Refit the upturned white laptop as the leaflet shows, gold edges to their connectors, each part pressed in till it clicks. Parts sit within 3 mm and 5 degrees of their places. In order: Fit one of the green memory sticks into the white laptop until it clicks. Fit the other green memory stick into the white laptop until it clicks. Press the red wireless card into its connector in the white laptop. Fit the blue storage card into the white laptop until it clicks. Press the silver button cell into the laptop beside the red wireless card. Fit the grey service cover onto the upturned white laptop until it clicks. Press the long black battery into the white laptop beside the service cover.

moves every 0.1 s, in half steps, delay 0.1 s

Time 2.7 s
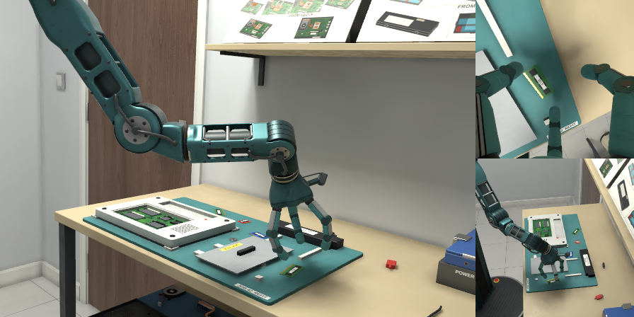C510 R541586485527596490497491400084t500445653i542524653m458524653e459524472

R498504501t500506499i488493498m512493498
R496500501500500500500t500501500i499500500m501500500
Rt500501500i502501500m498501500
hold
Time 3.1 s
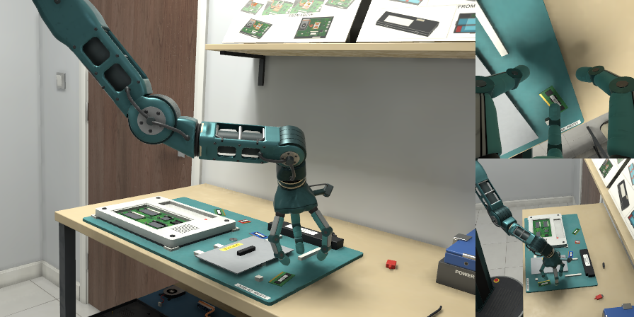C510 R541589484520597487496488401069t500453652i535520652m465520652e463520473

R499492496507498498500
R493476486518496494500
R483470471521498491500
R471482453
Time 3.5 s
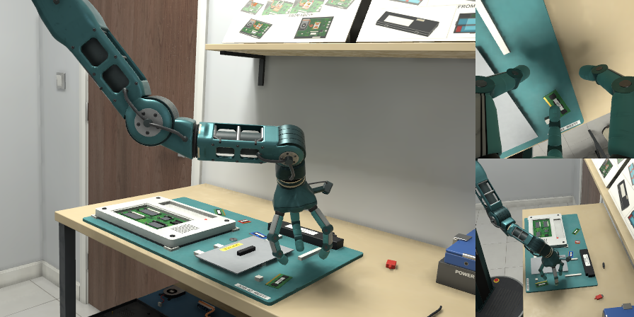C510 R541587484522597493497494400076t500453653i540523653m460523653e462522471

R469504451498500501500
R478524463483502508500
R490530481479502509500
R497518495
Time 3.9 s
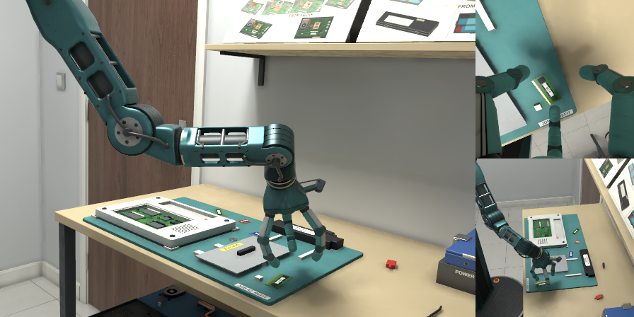C510 R535586474523597494497494400076t500453653i540523653m460523653e456525467

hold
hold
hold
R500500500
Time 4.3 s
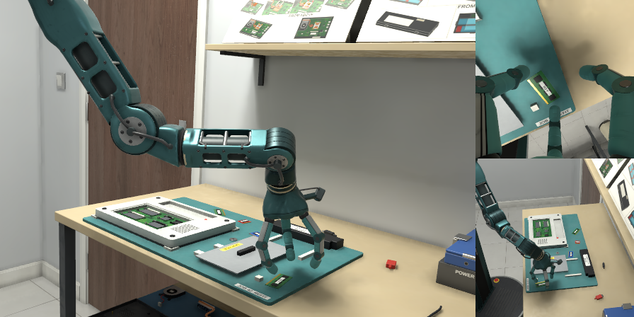C510 R535589474520597488497489401076t500453653i540523653m460523653e457525468

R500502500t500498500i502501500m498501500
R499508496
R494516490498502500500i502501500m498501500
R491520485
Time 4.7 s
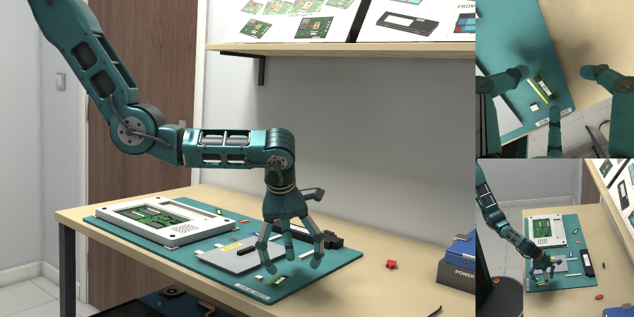C510 R535589473520597488497489401079t500452653i541524653m459524653e457525468

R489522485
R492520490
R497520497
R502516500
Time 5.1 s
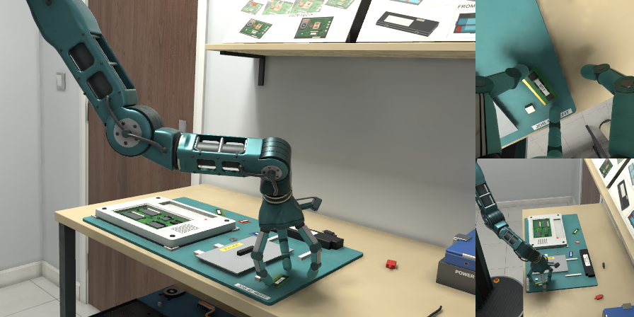C510 R533594470521597487496488401080t500452653i542524653m458524653e455526467

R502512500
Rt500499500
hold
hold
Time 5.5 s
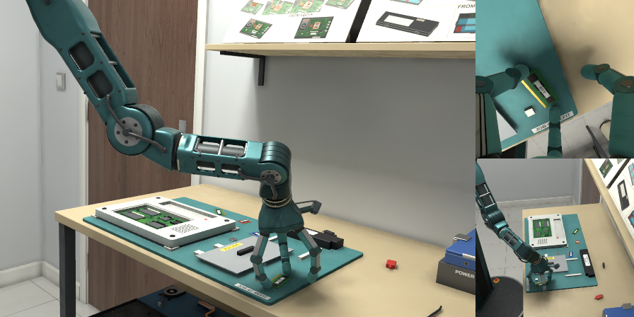C510 R533595470521597487496488401080t500452653i542524653m458524652e456525467

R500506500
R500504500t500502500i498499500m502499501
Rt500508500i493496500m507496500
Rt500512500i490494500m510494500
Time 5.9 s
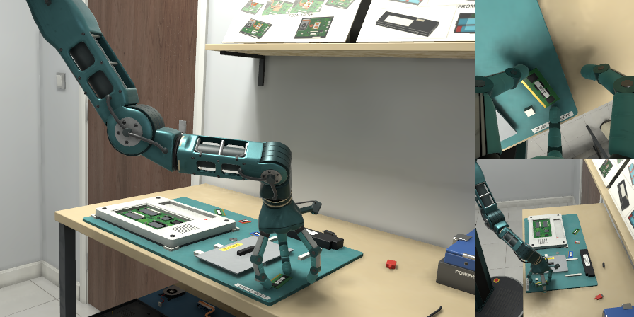C510 R533595470520597487496488401080t500452652i542524653m458524652e456526467

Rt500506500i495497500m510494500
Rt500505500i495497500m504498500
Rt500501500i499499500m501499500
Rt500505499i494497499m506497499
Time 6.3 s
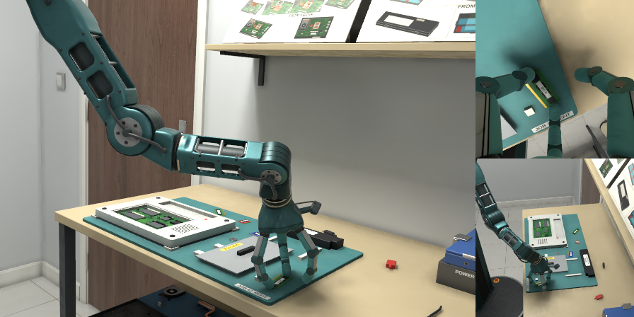C510 R533595470520597487496488401064t500461653i533519653m463522653e456526467

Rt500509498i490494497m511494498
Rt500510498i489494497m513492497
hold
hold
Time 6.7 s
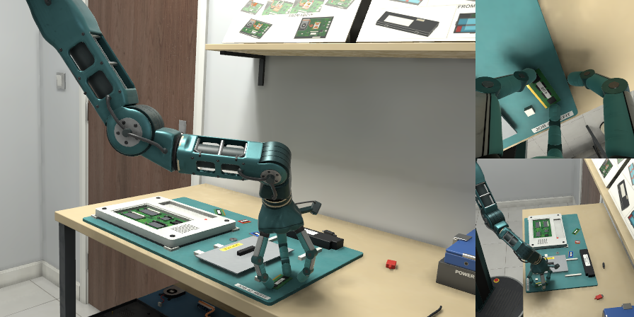C510 R533595470520597487496488401057t500462652i525514650m463522652e456526467

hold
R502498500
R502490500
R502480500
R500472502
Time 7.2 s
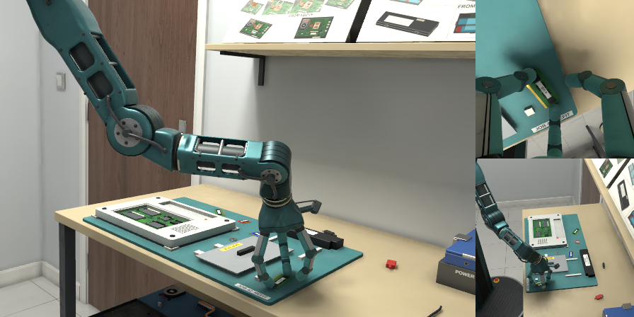C510 R533594470520597487496488401054t500462653i522513650m463522652e456526467

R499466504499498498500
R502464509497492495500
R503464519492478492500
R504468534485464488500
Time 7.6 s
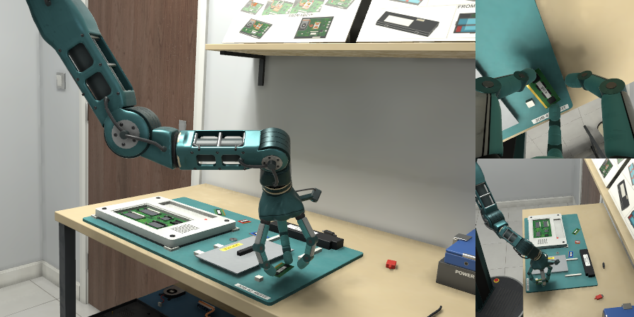C510 R533588471523597487498487401054t500462653i522513650m463521652e454527468

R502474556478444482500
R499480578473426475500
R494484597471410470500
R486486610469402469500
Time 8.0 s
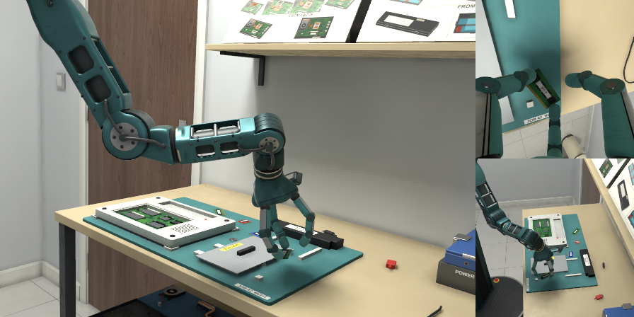C510 R534582482540590485532471410054t500462653i522513650m463521652e451529473

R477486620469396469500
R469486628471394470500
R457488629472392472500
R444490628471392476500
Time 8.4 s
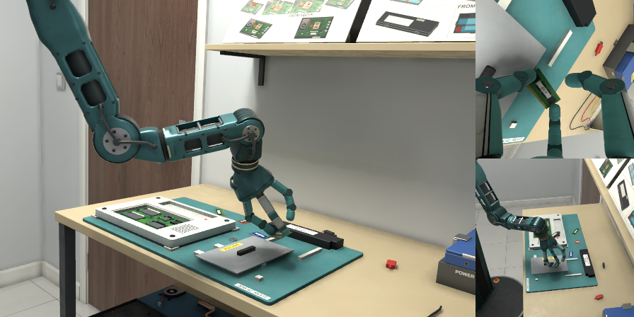C510 R530578507564577506572443461054t500462653i522513650m463521652e443532481

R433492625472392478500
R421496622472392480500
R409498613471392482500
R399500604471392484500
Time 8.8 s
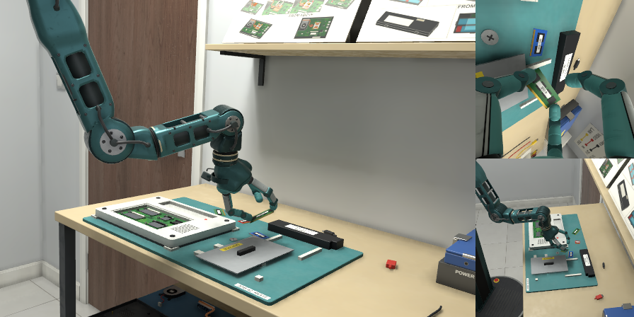C510 R517577534558571540565430531054t500462653i522513650m463521652e437534487

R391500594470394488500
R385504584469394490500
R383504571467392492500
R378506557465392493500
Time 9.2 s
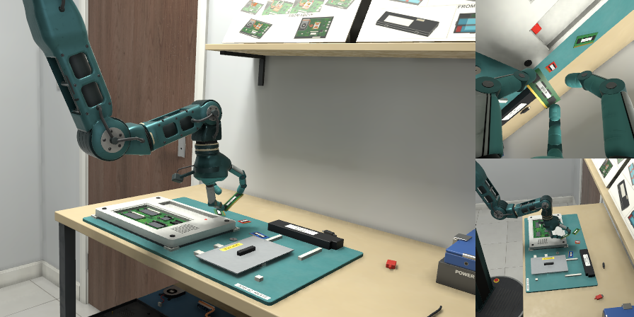C510 R493577555526578557513439578054t500462653i522513650m463521652e433534493

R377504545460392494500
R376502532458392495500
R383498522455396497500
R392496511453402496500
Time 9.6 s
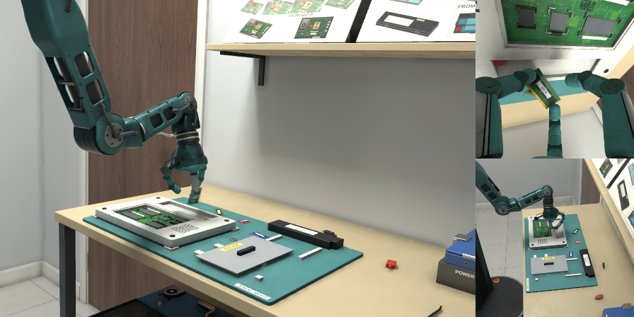C510 R470578564494590543455460580054t500462653i522513650m463521652e428532501

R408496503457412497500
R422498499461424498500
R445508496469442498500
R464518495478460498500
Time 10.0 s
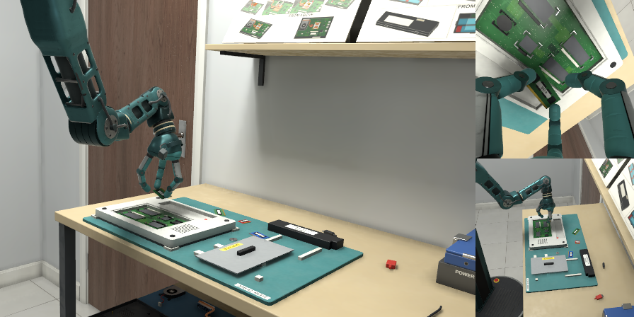C510 R447578565481598498409483537054t500462653i522513650m463521652e422529510

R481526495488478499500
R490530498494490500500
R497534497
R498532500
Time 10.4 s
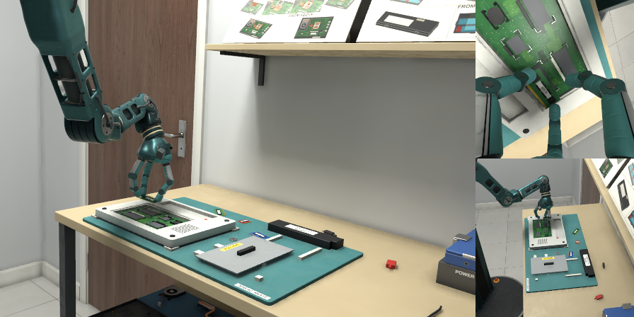C510 R441583563484597482403487519054t500462653i522513650m463521652e419529513

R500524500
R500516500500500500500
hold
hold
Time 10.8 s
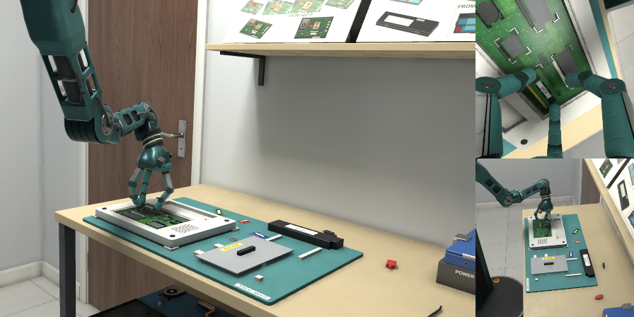C510 R441588563484597482403487519054t500462653i522513650m463521652e419529513

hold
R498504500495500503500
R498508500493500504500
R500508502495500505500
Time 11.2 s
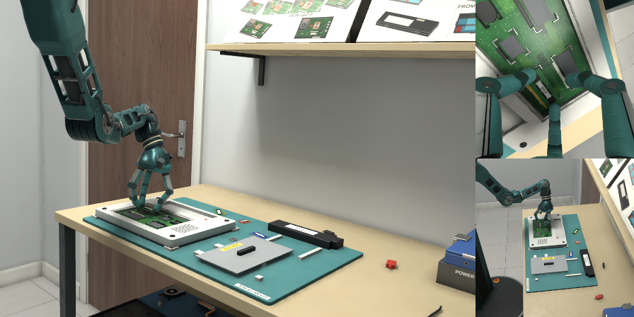C510 R441589563482596480403486519054t500462653i522513650m463521652e419528513

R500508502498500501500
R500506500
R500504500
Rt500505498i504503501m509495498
